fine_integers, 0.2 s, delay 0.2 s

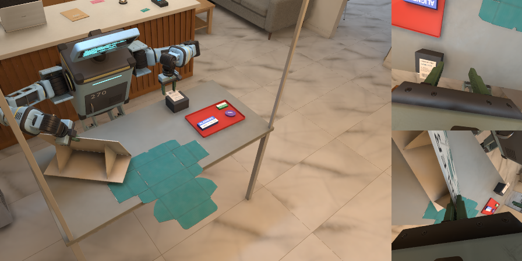R 425 -288 1090, -24 45 -86, -66 58 49, 3. L 307 304 1060, 1 0 -100, 0 -100 0, 60. Base. Camera 1581 -467 2178, -57 44 -70, 58 81 4
42535,-28783,108977,11636,-27457,-8142,268,30656,30438,105988,31380,12,88,5995,0,0,0

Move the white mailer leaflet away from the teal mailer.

43100,-38023,108806,8321,-29205,-8324,0,30657,30444,105950,31386,8,75,5995,4,-11,-1
